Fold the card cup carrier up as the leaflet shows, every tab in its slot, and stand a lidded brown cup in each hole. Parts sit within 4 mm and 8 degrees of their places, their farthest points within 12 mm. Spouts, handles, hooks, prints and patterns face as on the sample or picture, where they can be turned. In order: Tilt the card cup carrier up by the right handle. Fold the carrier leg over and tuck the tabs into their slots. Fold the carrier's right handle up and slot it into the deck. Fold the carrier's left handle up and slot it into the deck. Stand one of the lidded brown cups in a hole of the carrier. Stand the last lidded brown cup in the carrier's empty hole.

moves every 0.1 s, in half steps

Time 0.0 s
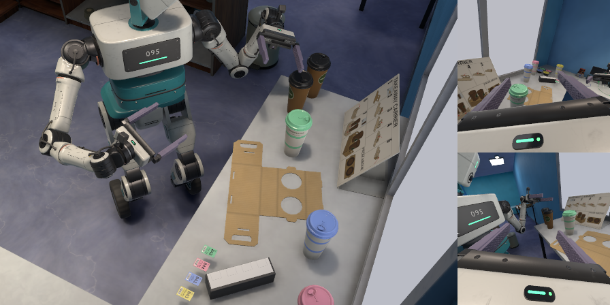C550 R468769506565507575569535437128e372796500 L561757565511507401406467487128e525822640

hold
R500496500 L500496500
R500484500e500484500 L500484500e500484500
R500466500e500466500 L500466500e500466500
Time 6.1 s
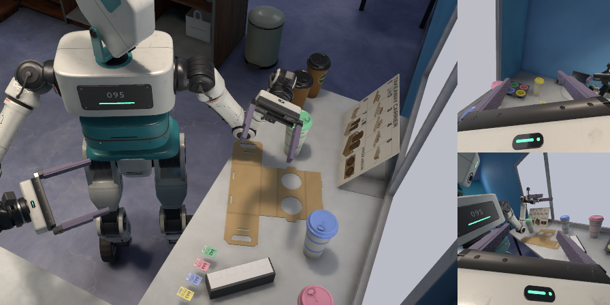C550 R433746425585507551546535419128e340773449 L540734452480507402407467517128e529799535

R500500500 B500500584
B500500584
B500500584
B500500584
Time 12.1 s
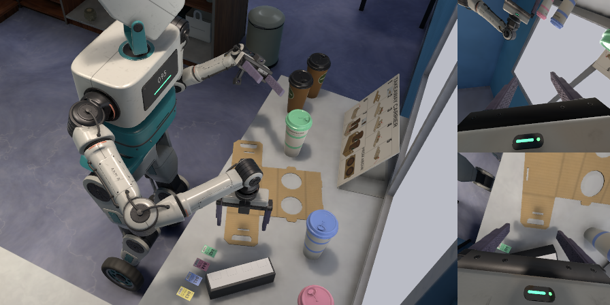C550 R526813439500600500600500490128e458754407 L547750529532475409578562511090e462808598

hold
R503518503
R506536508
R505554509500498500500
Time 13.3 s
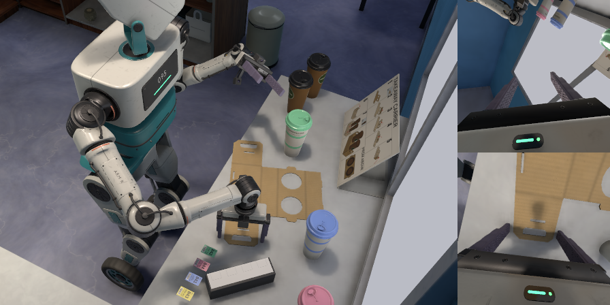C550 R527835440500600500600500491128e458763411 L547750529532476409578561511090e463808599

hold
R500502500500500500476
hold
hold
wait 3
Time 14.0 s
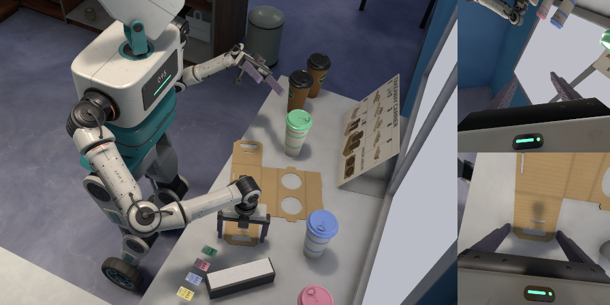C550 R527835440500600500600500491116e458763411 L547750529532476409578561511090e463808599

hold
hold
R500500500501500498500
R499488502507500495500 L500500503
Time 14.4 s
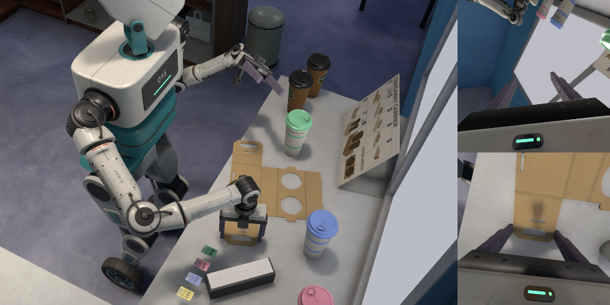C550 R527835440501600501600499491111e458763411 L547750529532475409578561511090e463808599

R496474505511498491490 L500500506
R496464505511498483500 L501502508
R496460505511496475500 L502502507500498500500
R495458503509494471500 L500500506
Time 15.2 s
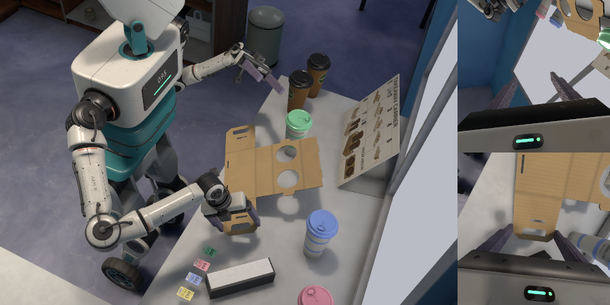C550 R526818442540591511592460498111e435761398 L547750531533475409578561512090e462807599

R499458502501490467500
R499460502501490467500 L501502498
R499460502501488467500 L501502496
R497460503501488467500 L501500490
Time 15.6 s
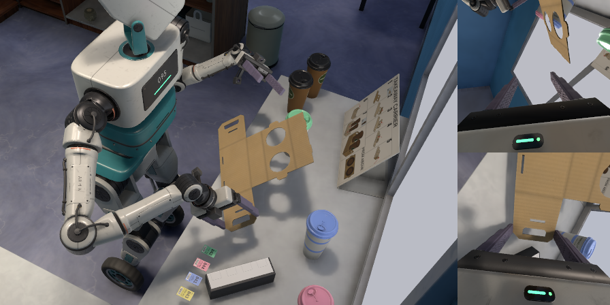C550 R525809442560578515579439505111e421758394 L547750531533475409578561512090e462807599

R496462502501488467500 L501498483
R497466500502490470500 L504500470
R499470502503492474500 L507500461
R499478502504494483500 L509500455e515504479
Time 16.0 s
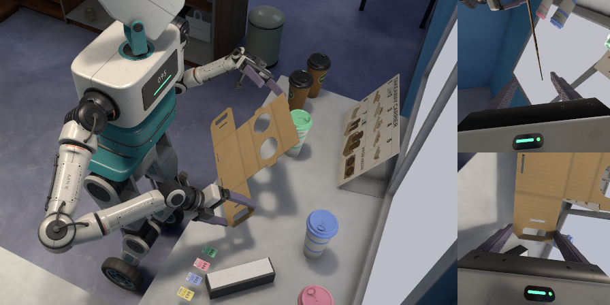C550 R525802442574564521564423509111e409754393 L548750524533475409578561512090e464808597

R500486500502496488500 L507500454e515504476
R500494500 L505500463e513504482
L503500474e510502488
L503500487
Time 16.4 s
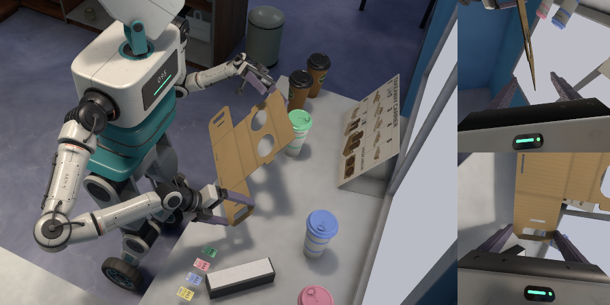C550 R525801442576561522561421510111e407753393 L550750516533475409578561512090e467809593

L501500496
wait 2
L500500500500500500460
L500500500500500500460
L500500500500500500460
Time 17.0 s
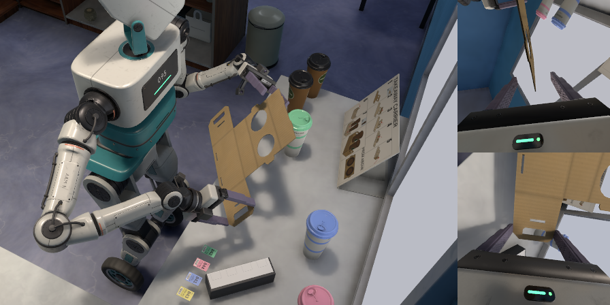C550 R525801442576561522561421510111e407753393 L550750516533475409578561512082e467809592

hold
L500500500500500500460
L500500500500500500460
L500500500500500500469
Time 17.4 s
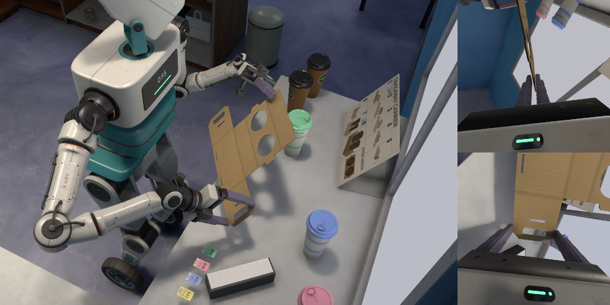C550 R525801442576561522561421510111e407753393 L550750516533475409578561512003e467809592

hold
hold
hold
L497498500501500493500
R500500500501500498500 L493496499503500481500
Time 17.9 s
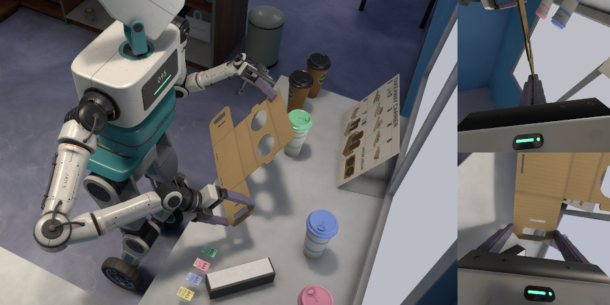C550 R525801442576561522561421510111e407753393 L549750516533475409579560512002e467809592

L488494498506500468500
R500500500501500498500 L486494498508500457500
R499498502501500498500 L484494497509500452500
R499498502501502496500 L484494497510500448500
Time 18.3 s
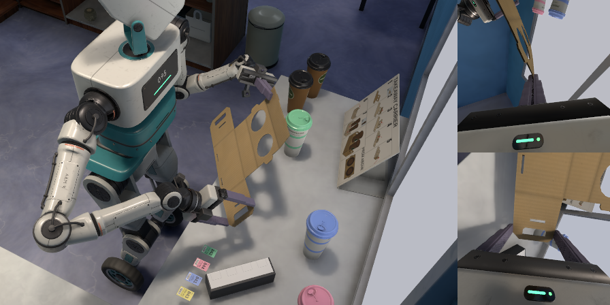C550 R525801442577561521560421510111e406753393 L546748515525470408593535513002e468809591

L481494497511498444500e516502487
L481498497511498444500e516500487
R498498499503500497500 L481500497511498444500e519500493
L481502497511498444500e521498497
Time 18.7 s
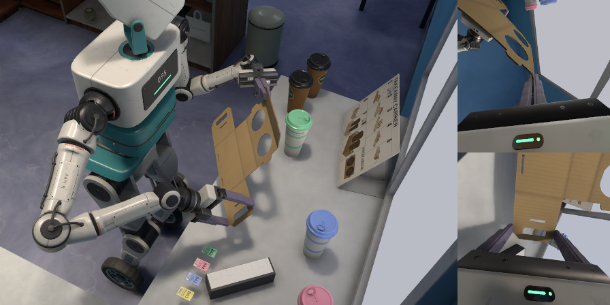C550 R525801442578559520559419509111e405753394 L542747515512468406599494514002e471809588

R499500502 L480502496512496445500e523498501
R499500502501500498500 L480502496512496445500e523496504
R497500500 L481504497511498444500e524496502
R497500500501500498500 L481506497511498444500e524494502
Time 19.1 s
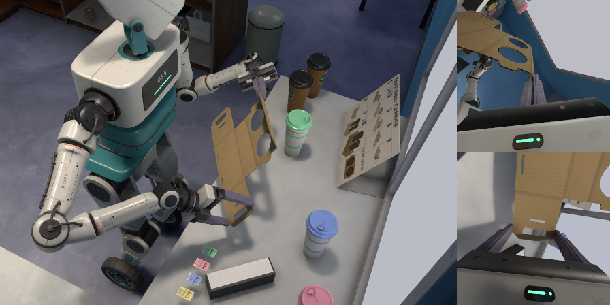C550 R524801442579558520558419509111e405754394 L538747514500471404588455514002e476809587

R498502499500502497500 L481508497511498444500e523496504
L481508497511498444500e523496506
R498502499 L481508497509498445500e520496507
R497504500500502500500 L480510496509498445500e518494507
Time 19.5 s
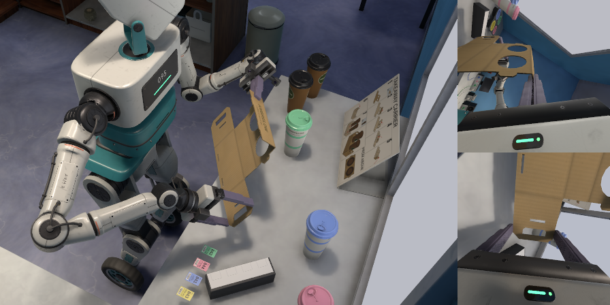C550 R524801442580557519557418509111e404754394 L533749513490480403562422510002e481808588

R497506500499502502500 L475514495511498444500e513496506
R498508499497502503500 L473516495511500444500e509496505
R498510499498502506500 L470518496509500445500e503498505
R498512499498504509500 L470524496509502445500e496500507
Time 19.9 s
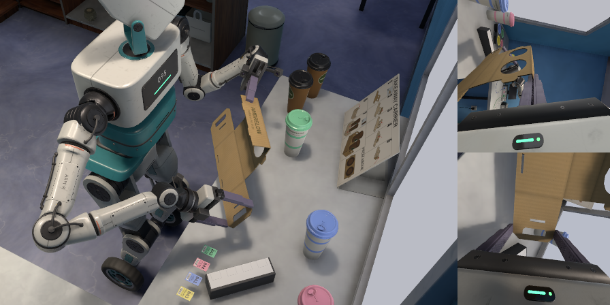C550 R524803442579559517558419509111e405755394 L528752512485491402526404505002e482808589

R500514500497504513500 L468532494509502445500e491502508
R503516500496504515500 L471540494509502445500e486502507
R502518501497506516500 L473548495511504447500
R500516503499506517500 L475552495511506447500
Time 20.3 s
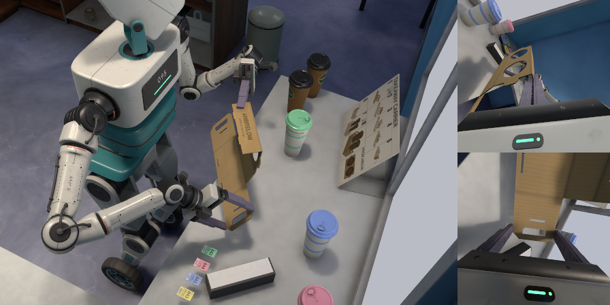C550 R524807441573567511567426510111e411758394 L522760511484503401485401500002e478808590

R503518503500506521500 L478562495511506447500
R506520502502506523500 L484570494511506447500
R507526504501508527500 L495580496511506449500
R507536504500508531500 L507590498510508451500e474500507
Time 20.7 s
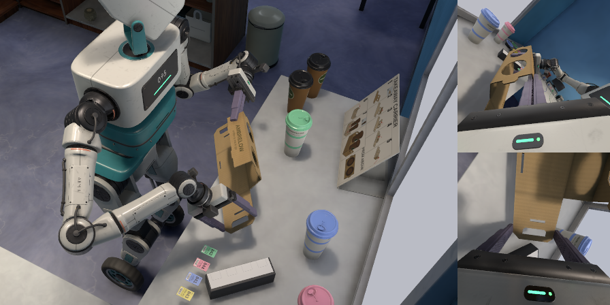C550 R525812441561579506579439509111e421761396 L518774511484514402448415496002e471809592

R507546501499510538500 L516600500509510452500e479500503
R508554499498512546500 L523606501506512455500e489500507
R508558499499514548500 L526608503504514454500e498500509
R508556499500516547500 L523606504504514451500e499500507
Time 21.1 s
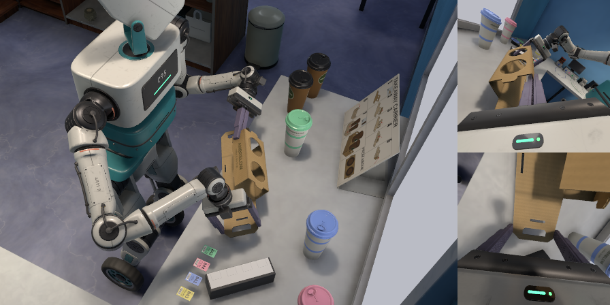C550 R527823442533594502594467502111e440765402 L523797511483523404422437499002e467809593

R506550500499516541500 L515602504501514449500e495498506
R504542498499514536500 L509594505501512446500e486498507
R501534498500510528500 L502582504501510449500e481498505
R501524498502508520500 L497566503500508456500
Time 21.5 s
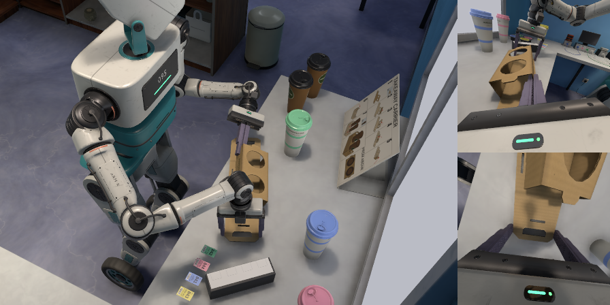C550 R528833442506600500600494493111e455766410 L525818511484528405405470507002e463809593

R500516497500506513500 L496548505501506464500
R498508499499502507500 L497530503501502474500
R500504497 L499516504500502484500
R500502497499500502500 L500504503
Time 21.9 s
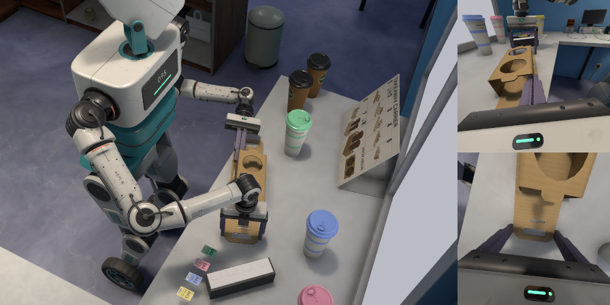C550 R528835442500600500600500491111e458766413 L524825511488530405401489509002e460808594

hold
R500502497500500500500
hold
L502500501501500493500
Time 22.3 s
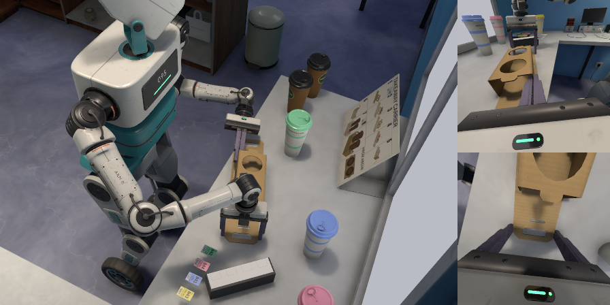C550 R528835442500600500600500491111e458766413 L524825512488530405401489509002e460808594

L502504501500500484500
L500506503500500482500
L497506503500500487500
L495504503501500493500
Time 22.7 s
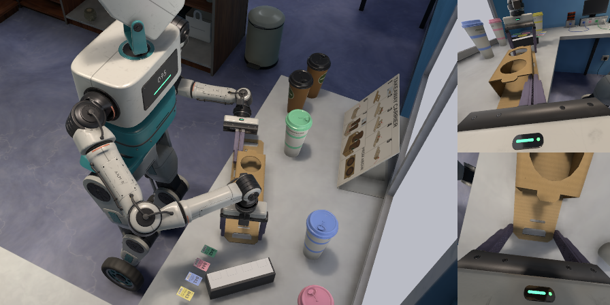C550 R528835442500600500600500491111e458766413 L524827512491531405400499509002e457808594

L495502503
hold
L503502503
L506502502
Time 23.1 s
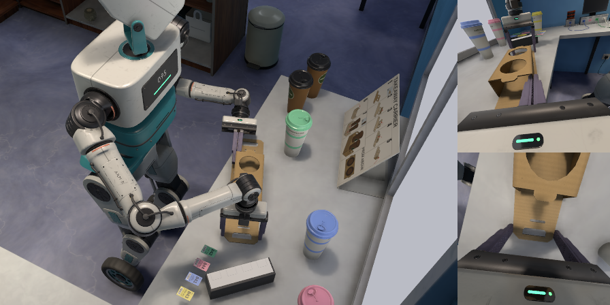C550 R528835442500600500600500491111e458766413 L523828512491531405400500509002e456808594

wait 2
R500502497
hold
L503498503
L502494501
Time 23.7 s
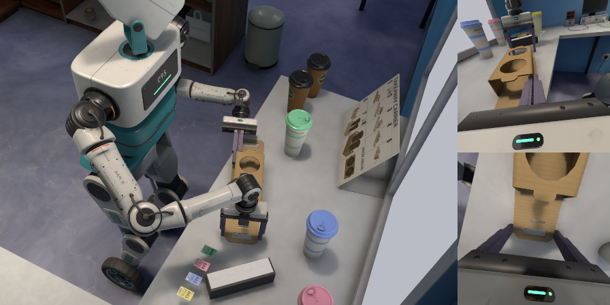C550 R528835442500600500600500490111e458766413 L523828512491531405400500510002e456808594

L503492503
L506492502
L509496502
L509498502
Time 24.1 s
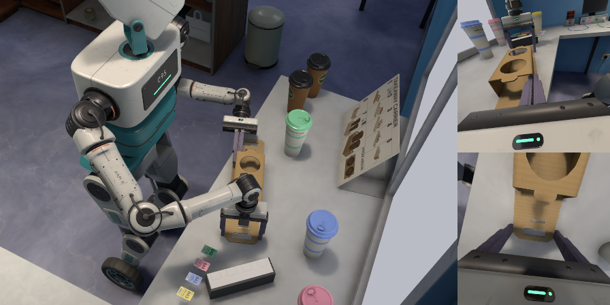C550 R528835442500600500599500490111e458766413 L523827512491531405400500510002e457808594

L509498502
L507500501
L504502501
L500504503
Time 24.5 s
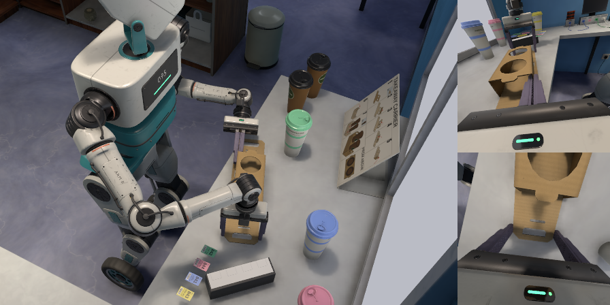C550 R528835442500600500599500490111e458766413 L524828511491531405400500510002e457808594

hold
hold
hold
L503496503
L503494503
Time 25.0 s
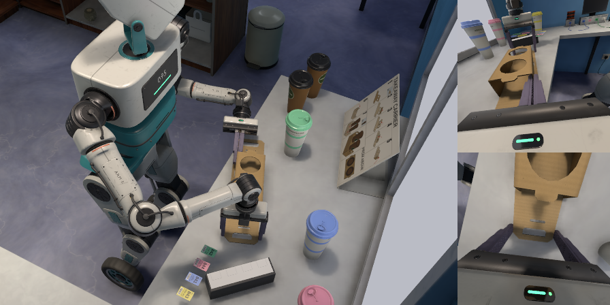C550 R528835442500600500600500490111e458766413 L524828512491531405400500510002e457808594

L503494503
L500496503
L497496503
L495498503e491500495
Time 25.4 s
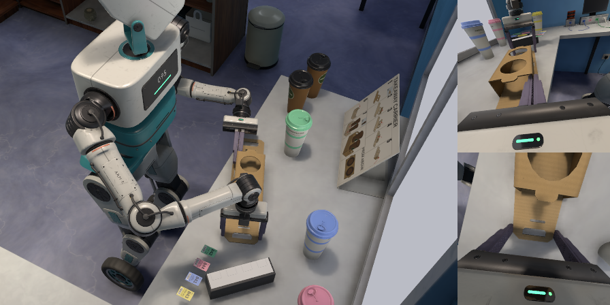C550 R528835442500600501600500491111e458766413 L523827512491531405400500509002e457808595

L495500503
L495500503
L497500503
L500500503
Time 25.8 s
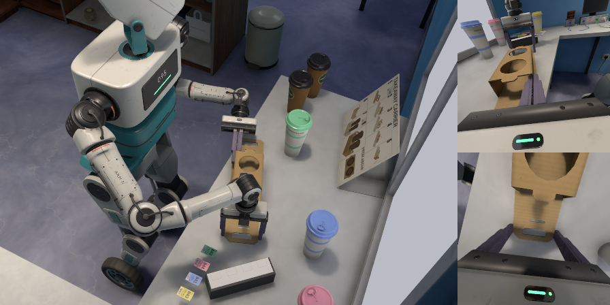C550 R528835442500600501600500491111e458766413 L522827512491531405400500509002e455808594

L503502503
L506502502
hold
hold
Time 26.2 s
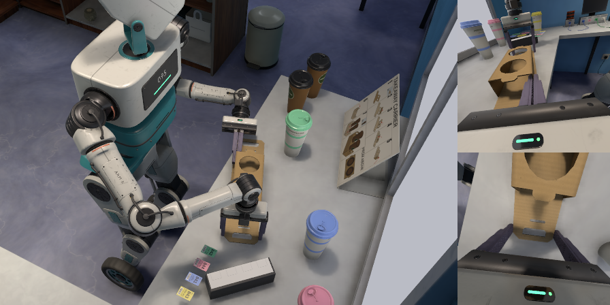C550 R528835442500600500600500490111e458766413 L523828512491531405400500510002e456808594

hold
L504500501
L506502502
L506504502
L504504501
L504506501
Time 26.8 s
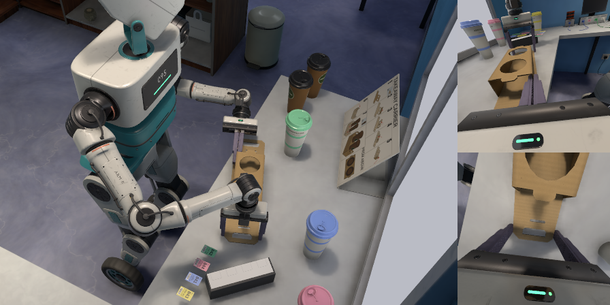C550 R528835442500600500599500490111e459766413 L523828512491530405400500510002e457808594

L503508503
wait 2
L504506501
L506504502
L507504501
hold
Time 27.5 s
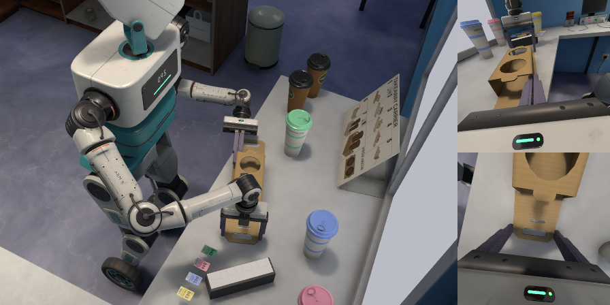C550 R528835442500600500599500489111e459766413 L523828512490531405401500510002e457808594

L506506502
L506508502
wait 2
L504504501
L506500502
L506498502
L506496502
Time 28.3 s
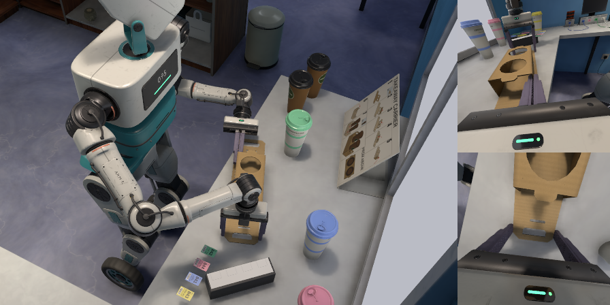C550 R528835442500600500599500490111e458766413 L524828512490531405401500510002e457808594

L506496502
hold
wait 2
L500500503
L499502502
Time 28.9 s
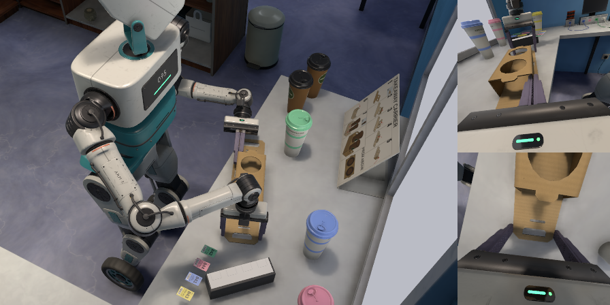C550 R528835442500600500599500490111e458766413 L524828512491531405400500510002e457808594

L499504502
L500504503
L500506503
L500508503
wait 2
L500506503
L500504503
L499502502
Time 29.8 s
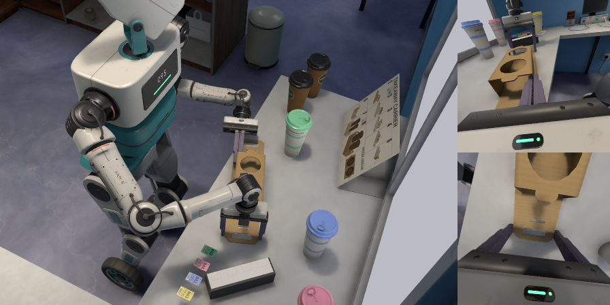C550 R528835442500600500600500490111e458766413 L524828512491530405400500510002e457808594

L497502503
hold
L497502503
L497504503
